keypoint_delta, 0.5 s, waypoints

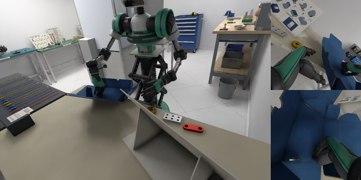R -324 520 876, -33 94 3, 66 26 -70, 0, tips 13 34 124, 20 44 120, 5 48 123, -12 50 120, -28 48 109. L 2 468 792, -96 27 13, 13 -1 99, 96, tips 15 12 123, 21 -104 125, 4 -106 125, -13 -107 122, -28 -103 103. Base. Camera 1333, -6 51 86, 99 11 0

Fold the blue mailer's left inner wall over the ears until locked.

R498509500502501502502501502t503510497i500505503m500502501r500500500l501500501 L512500548490505478508504485t500500500i500498500m500499500r500500500l500499499 B500500500
